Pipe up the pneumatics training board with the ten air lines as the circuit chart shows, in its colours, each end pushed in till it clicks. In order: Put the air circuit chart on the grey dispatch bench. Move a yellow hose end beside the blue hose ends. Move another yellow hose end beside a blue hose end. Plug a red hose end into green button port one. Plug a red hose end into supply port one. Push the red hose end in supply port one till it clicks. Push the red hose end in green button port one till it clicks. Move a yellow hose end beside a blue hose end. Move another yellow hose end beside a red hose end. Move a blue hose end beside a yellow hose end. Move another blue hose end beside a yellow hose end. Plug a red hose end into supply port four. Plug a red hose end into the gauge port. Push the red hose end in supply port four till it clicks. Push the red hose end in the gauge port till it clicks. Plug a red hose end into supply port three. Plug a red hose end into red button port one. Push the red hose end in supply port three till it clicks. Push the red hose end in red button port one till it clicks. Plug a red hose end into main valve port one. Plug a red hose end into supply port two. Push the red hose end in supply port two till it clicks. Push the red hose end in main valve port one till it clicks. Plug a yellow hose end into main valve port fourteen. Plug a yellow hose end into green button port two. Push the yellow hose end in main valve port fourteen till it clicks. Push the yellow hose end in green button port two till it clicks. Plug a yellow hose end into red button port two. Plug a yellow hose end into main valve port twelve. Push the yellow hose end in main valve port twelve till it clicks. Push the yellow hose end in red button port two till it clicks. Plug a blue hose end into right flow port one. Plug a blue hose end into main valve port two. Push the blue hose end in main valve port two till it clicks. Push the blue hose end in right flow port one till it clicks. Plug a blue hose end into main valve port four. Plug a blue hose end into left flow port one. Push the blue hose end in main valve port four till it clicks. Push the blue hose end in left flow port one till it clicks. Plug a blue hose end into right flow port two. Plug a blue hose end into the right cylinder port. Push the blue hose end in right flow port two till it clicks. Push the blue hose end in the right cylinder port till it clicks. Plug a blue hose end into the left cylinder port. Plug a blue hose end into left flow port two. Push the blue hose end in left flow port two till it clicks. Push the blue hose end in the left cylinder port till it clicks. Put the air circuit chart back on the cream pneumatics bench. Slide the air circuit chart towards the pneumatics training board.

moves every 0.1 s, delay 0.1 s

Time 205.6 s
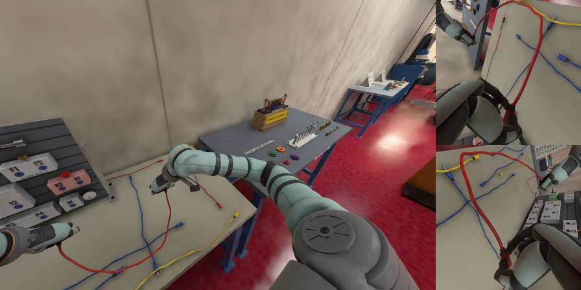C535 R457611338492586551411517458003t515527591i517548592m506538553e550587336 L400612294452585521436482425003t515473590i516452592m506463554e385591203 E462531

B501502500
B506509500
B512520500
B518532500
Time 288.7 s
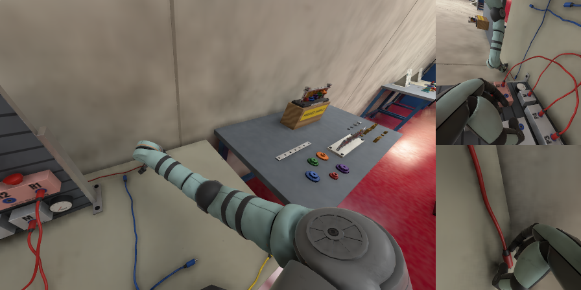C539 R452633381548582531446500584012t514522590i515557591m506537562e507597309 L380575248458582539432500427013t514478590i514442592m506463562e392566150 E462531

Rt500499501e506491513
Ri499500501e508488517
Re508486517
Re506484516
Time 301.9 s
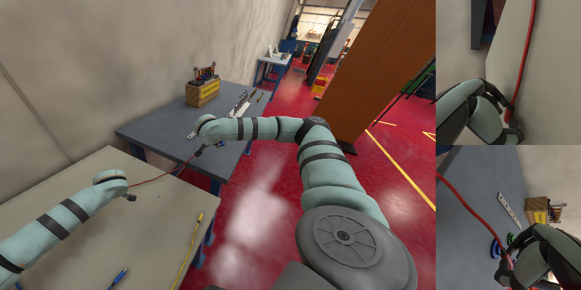C539 R510598373551582526455500589003t515527590i515548592m506538555e573551334 L405633327447582479536500407013t514478590i514443591m506463562e412587244 E462531

hold
L500499498i500505500
hold
Lt500499500i500504500
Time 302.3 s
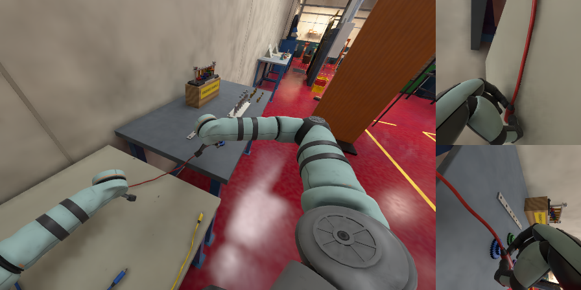C539 R510598373551582526455500589003t515527590i515548592m506538555e573550334 L405633327447582479536500407005t515473590i515448591m506463562e412587244 E462531

Lt500498500i501504500
Lt500501500i500501500
L500498499t500498498i501503498m500500498
L500497498t501495497i501506497m500500497
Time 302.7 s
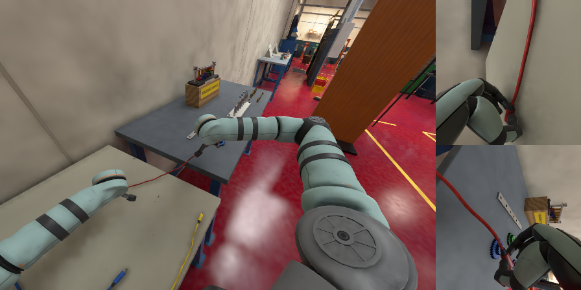C539 R510598373551582526455500589003t515527590i515548592m506538555e573551334 L405633327447582479536500407004t515473590i515450591m506463562e412587244 E462531

R499498498500499500500 L500493497i501505498
R497498495500497500500 L500488496500501500500t500497499i500504499m500500497
R492497489499493500500 L500483491499505499500t500498500i500503499
R486496484499488500500 L500478485498509499500m500500497
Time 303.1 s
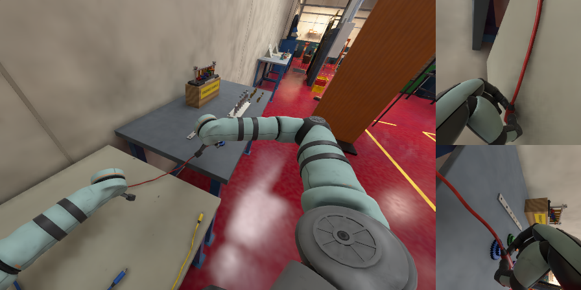C539 R510598372550582527453500588003t515527590i515548592m506538555e573550334 L405630326447582480535500406003t515473589i515451591m506463559e411587243 E462531

R480496477498482499500 L499476477498512499500
R476496471497477499500 L498476473497515499500t500496498i501504498m500500497e471490474
R473496469497475499500t499504498i501495498 L498475471496517499500t500495498e470486472
R473496469497475499500t499505498m500500499 L499475470496518499500t500494498i501505498m500500498e472485471
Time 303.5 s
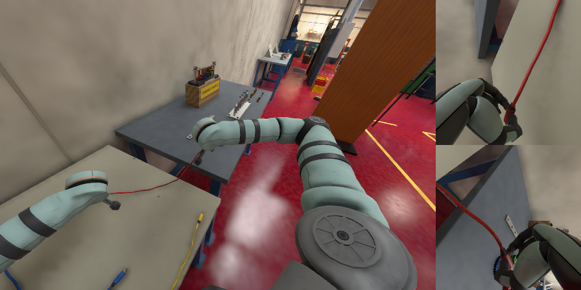C539 R500597362541583538428504569003t515527590i515548592m506538555e572551334 L405619317444582489514496401003t515473590i515451591m506463555e397583231 E462531

R472496469497474499500i501494497 L498475470496518499500t501494498i501506497m500499498
R472496468497474498500t500506498i501493497m500500498 L498475470496518499500t501493497
R472496468497474498500t501507497i501493496 L498475470496518498500i501507496
R472496469497474498500t501508497i502492496 L498475470496518498500i501508496
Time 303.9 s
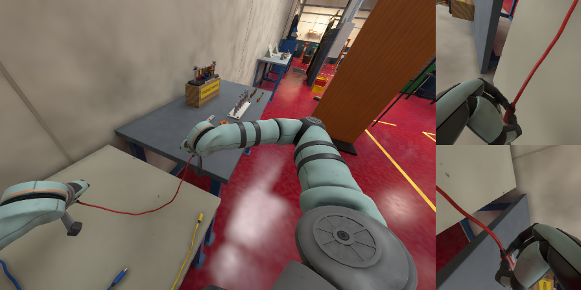C539 R489596350528583547409508541003t514527590i515548592m506538554e570552335 L405610306443582499490492401003t515472590i515451591m506462553e388577220 E462531

R473496470498474498500 L498475470496518499500t501493497
R473497469498474498500 L498474471496518499500
R473497469498474497500 L498474471496518498500
R473496470498474497500 L498475471496518498500
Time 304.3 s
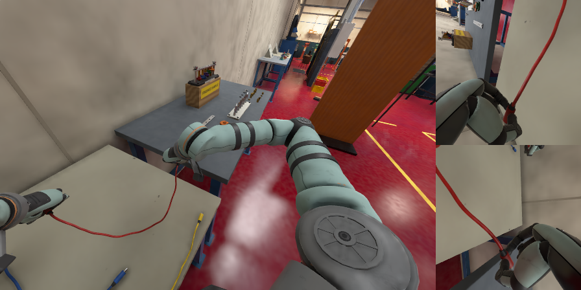C539 R476595338512584553401512503002t514528590i517548592m506538553e564554337 L404600294446583510463487408003t515472590i515452591m506462553e381568206 E462531

R475496472499476497500 L498477473497517498500
R479496476499479498500 L499479476497515499500
R485497482499484499500t501506497i500493496 L499483482497511499500
R491498489499490499500i500494497 L500489489498507499500
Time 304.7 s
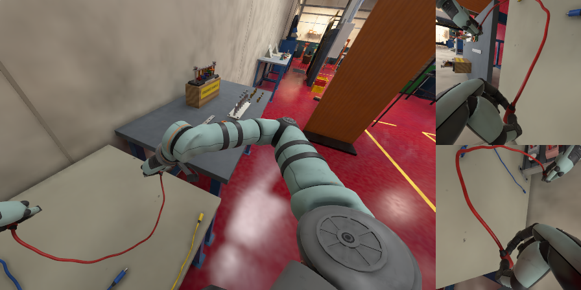C539 R464594326496585553407517467002t514528590i517548592m506538553e555555338 L403590282451585520440484421003t515472590i515452591m506462553e379559192 E462531

R496498494t501503499i499496498 L501494495
R499499498500499500500m500500501 L501497498t500495498i501505497
Lt500497499i501504498
Lm500500501
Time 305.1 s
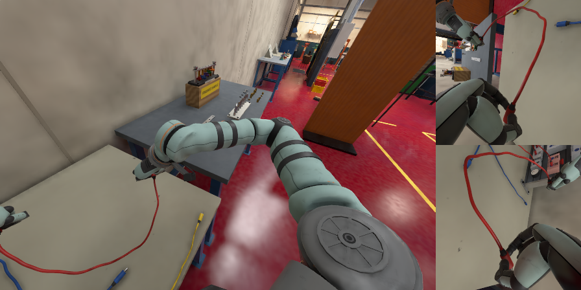C539 R461594323492585552411517458003t515527591i515548592m506538553e552556338 L403588279453585521436483425003t515472590i515452592m506462553e379556189 E462531

hold
R501498499
hold
R502498499
hold
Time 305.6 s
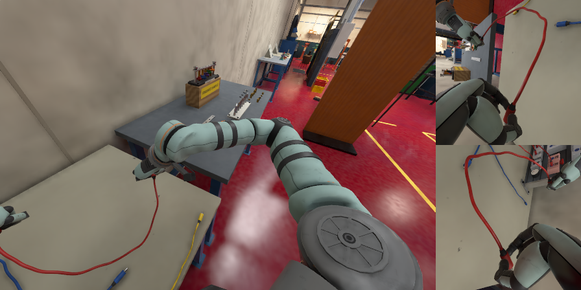C539 R461594323492585552411517458003t515527591i515548592m506538554e552556338 L403588279453586521436483425003t515473590i516452592m506462554e379556189 E462531

hold
hold
B499502501
B498509507
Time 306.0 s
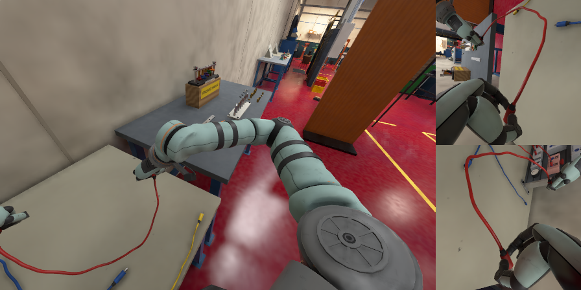C539 R461594323492585552411517458003t515527591i515548592m506538554e552556338 L403588279453586521436483425003t515473590i516452592m506462554e379556189 E462531

B496519515
B493529523
R496497495 B490538531
B488546537
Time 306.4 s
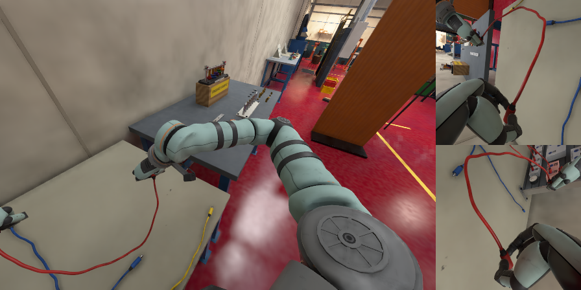C539 R461594322492585552411517458003t515527591i515548592m506538554e554556338 L403587279452585521436482425003t515473590i516452592m506462554e379556190 E462531

B486553542
B484558547
B483561550
B483563552
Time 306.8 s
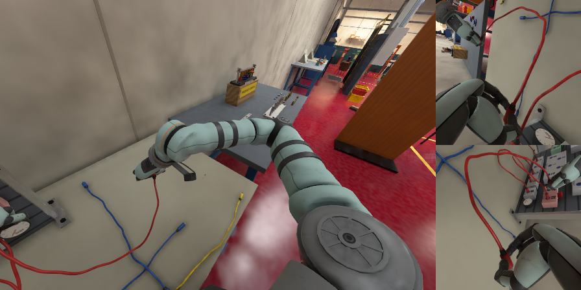C539 R462594323492585552411517458003t515527591i515548592m506538554e552556337 L403588279453586521436483425003t515473590i516452592m506462554e379556188 E462531

B483564552
B483563551
B484560548
B485556545
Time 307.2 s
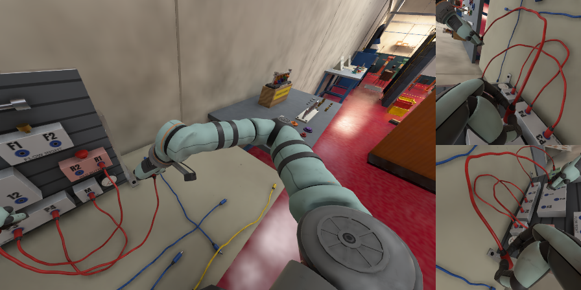C539 R462594323493585552411518458003t515527591i515548592m506538554e553556338 L403588279453586521436483425003t515473590i516452592m506462554e379556189 E462531

B486550540
B489542535
B491534528
B494525520
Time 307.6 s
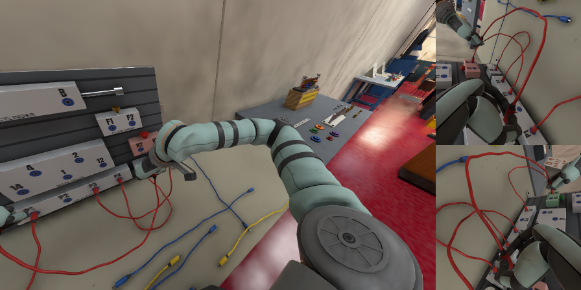C539 R462593323493585552411518458003t515527591i515548592m506538554e554556339 L404588280453586521436483425003t515473590i516452592m506462554e380556190 E462531

B496516512
B499506505
hold
hold
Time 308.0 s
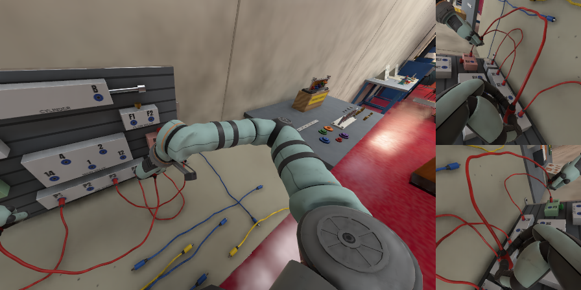C539 R462594323492585552411517458003t515527591i515548592m506538554e553556339 L404588280453586521436483425003t515473590i516452592m506462554e379556190 E462531

hold
hold
hold
hold
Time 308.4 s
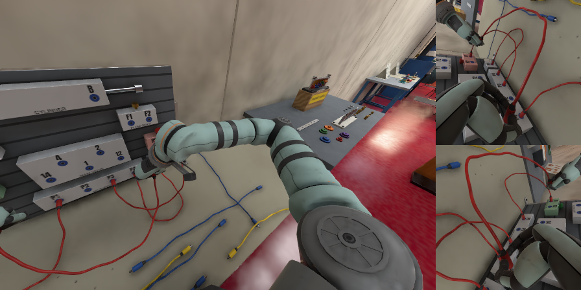C539 R461594323492585552411517458003t515527591i515548592m506538554e552556338 L403588279453586521436483425003t515473590i516452592m506462554e379556189 E462531

hold
hold
R501495499 L501495499
R501487498e501488497 L501487498e502487499
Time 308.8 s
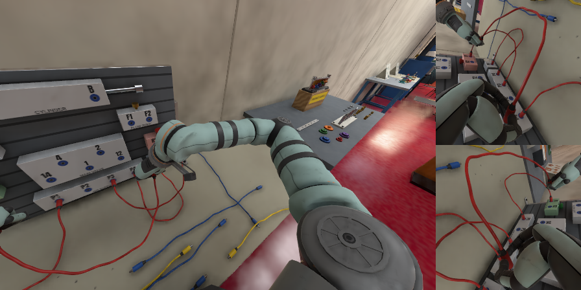C539 R461593323492585552411517458003t515527591i515548592m506538554e552556338 L403587279453586521436483425003t515473590i516452592m506462554e379556189 E462531

R501479498501500501500e503477494 L502479498t501497500m500501501e504476498
R502474498e503471493 L502473498501500501500e505471498
R503473498e502472494 L502472498e504473499
R501474500e501475495 L501475500e504475500
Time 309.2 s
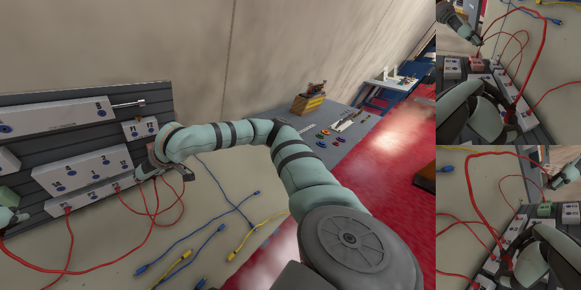C537 R458593327491585553411517458003t515527591i515548592m506538554e550553341 L400587283452585522436483425003t516473591i516452592m506463555e377554191 E462531

R500480501e500480495 L500480501e504479500
R500483500e500482495 L500483500e504482499
R500482499e500481495 L501482499e504482499
R501481499500500500500e500480495 L501481499e504480500
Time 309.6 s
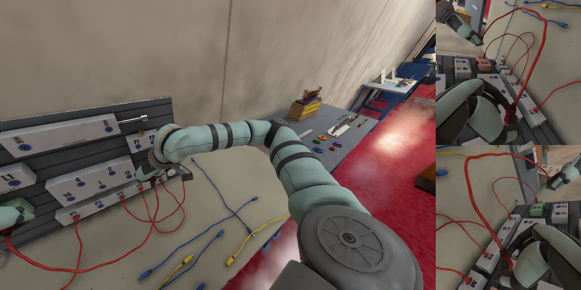C536 R455594331492585552411517458003t515527591i515548592m506538554e548554342 L397588287452585521436483425003t516473591i516452592m506463555e376554194 E462531

R501485499e500482495 L501485500500500500500e504482500
R501493500e500490497 L501493500e503489501
R501499500 L500499500499500499500
hold
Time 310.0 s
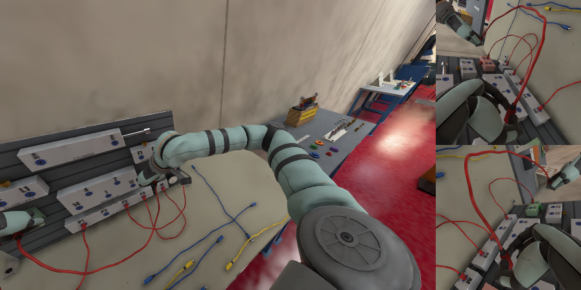C535 R453598334492585552411517458003t515527591i515548592m506538554e546556344 L395592290453586521436483425003t516473591i516452592m506463555e375556197 E462531

hold
R500497500500500500500
L502497498
Le501514504
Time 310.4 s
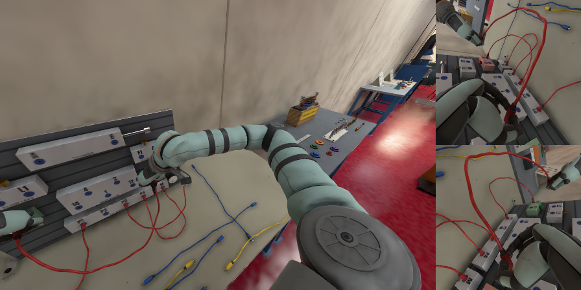C535 R453597333492585552411517458003t515527591i515548592m506538554e546555343 L395591289453586521436483425003t516473591i516452592m506463555e376555196 E462531

L502498499e502533506
Le505543510
Lt500495498e509547513
R501498499 Lt500494497m500499499e513548516
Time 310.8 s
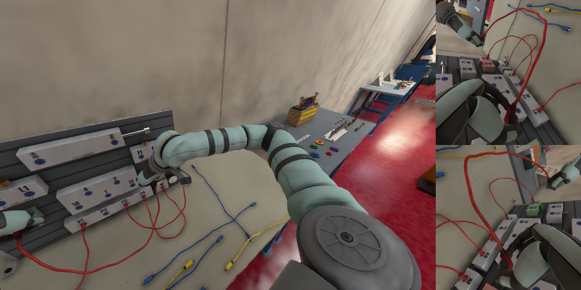C535 R453598333492585552411517458003t515527591i515548592m506538554e546556343 L395592290453586521436483425003t516473591i516452592m506463555e378572200 E462531

Li501505497e517548519
Lt501493497i501506497m500499498e521546523
Lt501493496i501507496e525543526
Lt501492496e528539529
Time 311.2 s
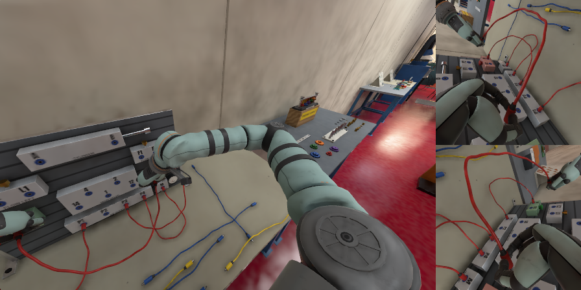C535 R453598333492585552411517458003t515527591i515548592m506538554e546555343 L395592289454586521436484425003t516472590i515452591m506462553e386592208 E462531

L501498500e521525521
Le509509510
Lt500494497i501506497
L501498499500500501500t500497499i501504499
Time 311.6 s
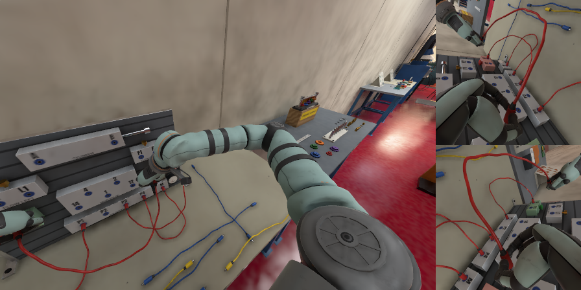C535 R453597333492585552411517458003t515527591i515548592m506538554e546555343 L395592289453586521436483425003t516472590i515452591m506462553e392599213 E462531

Li501503499m500501501
Re499506500 L501498499
Re497526498
Re495542496 Li500504498m500500501
